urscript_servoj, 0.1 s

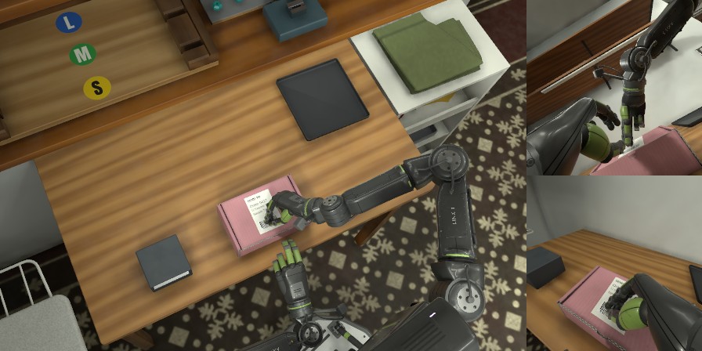R joints 100 46 -116 118 -139 44 -66, 496 -84 95, 5 49 -87, 99 -10 0, 0, tips 16 41 124, 24 50 126, 6 49 124, -10 41 61, -22 40 55. L joints 55 24 -107 125 -58 -84 101, 400 -59 126, 81 -42 -41, -40 11 -91, 25, tips 15 -27 125, 23 -67 126, 6 -67 126, -10 -40 66, -21 -39 60. Torso joints 385. Base. Camera 241 292 1526, 24 -29 -93, -66 -75 6
servoj([1.7473, 0.8055, -2.0162, 2.0669, -2.4196, 0.7694, -1.1573]) # right
rq_move(255) # right
set_thumb([0.016, 0.041, 0.124]) # right
set_index([0.024, 0.050, 0.126]) # right
set_middle([0.006, 0.049, 0.124]) # right
set_ring([-0.010, 0.041, 0.061]) # right
set_little([-0.022, 0.040, 0.055]) # right
servoj([0.9591, 0.4162, -1.8683, 2.1748, -1.0073, -1.4739, 1.7544]) # left
rq_move(187) # left
set_thumb([0.015, -0.027, 0.125]) # left
set_index([0.023, -0.067, 0.126]) # left
set_middle([0.006, -0.067, 0.126]) # left
set_ring([-0.010, -0.040, 0.066]) # left
set_little([-0.021, -0.039, 0.060]) # left
set_torso([0.385])
set_base([0.000, 0.000, 0.0000])

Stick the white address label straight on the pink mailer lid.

servoj([1.7201, 0.8048, -2.0155, 2.0624, -2.4503, 0.7662, -1.1454]) # right
set_thumb([0.015, 0.044, 0.123]) # right
set_index([0.023, 0.048, 0.125]) # right
set_little([-0.021, 0.040, 0.055]) # right
servoj([0.9593, 0.4161, -1.8682, 2.1734, -1.0070, -1.4730, 1.7558]) # left
set_middle([0.006, -0.067, 0.125]) # left
set_ring([-0.010, -0.041, 0.065]) # left
set_little([-0.021, -0.039, 0.059]) # left
set_base([0.000, 0.000, -0.0003])
